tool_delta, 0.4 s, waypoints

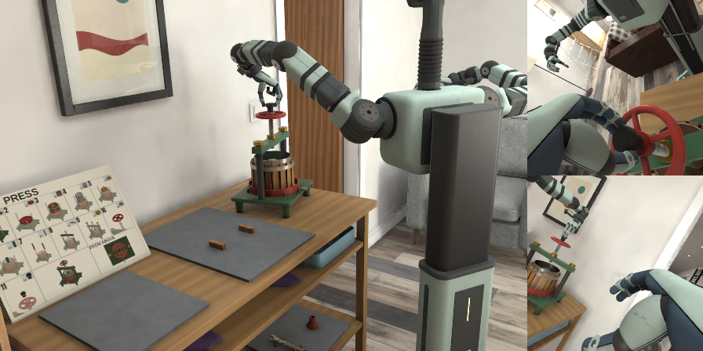R 605 291 1846, -64 74 -19, -75 -56 34, 60, tips 13 3 105, 20 76 105, 5 76 105, -8 34 55. L 10 263 1696, -1 100 -1, -100 -1 -2, 28, tips 11 -17 104, 20 -58 106, 5 -58 105, -8 -36 47. Base. Camera 643, -1 30 95, 100 5 0

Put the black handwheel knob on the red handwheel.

R502501500500500501501t500500500i500500500m500500500r500500499 L501503499500500402513t501505500i500491499m500493500r500502505 B500500500
